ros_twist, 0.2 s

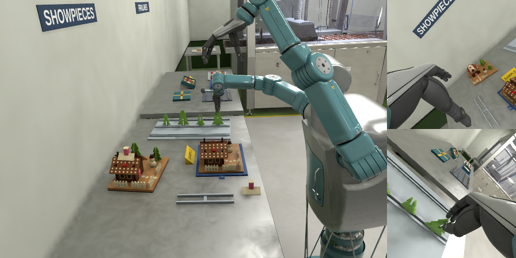R 516 -641 119, 0 0 -100, -6 -100 0, 14, tips 15 32 124, 21 61 125, 4 62 125. L 496 9 525, 6 0 -100, -100 0 -6, 96, tips 15 12 123, 21 -106 124, 4 -106 125. Base. Camera 530 1039 711, 7 -92 -39, -100 -5 -6

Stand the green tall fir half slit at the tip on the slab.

right_twist: {linear: {x: -0.002, y: 0.000, z: -0.126}, angular: {x: 0.00, y: 0.00, z: 0.00}}
right_gripper: {position: 0.014}
right_thumb: {thumb_x: 0.000, thumb_y: 0.000, thumb_z: 0.000}
right_index: {index_x: 0.000, index_y: 0.000, index_z: 0.000}
right_middle: {middle_x: 0.000, middle_y: 0.000, middle_z: 0.000}
left_twist: {linear: {x: 0.000, y: 0.000, z: 0.000}, angular: {x: 0.00, y: 0.00, z: 0.00}}
left_gripper: {position: 0.096}
left_thumb: {thumb_x: 0.000, thumb_y: 0.000, thumb_z: 0.000}
left_index: {index_x: 0.000, index_y: 0.000, index_z: 0.000}
left_middle: {middle_x: 0.000, middle_y: 0.000, middle_z: 0.000}
cmd_vel: {linear: {x: 0.000, y: 0.000}, angular: {z: 0.00}}
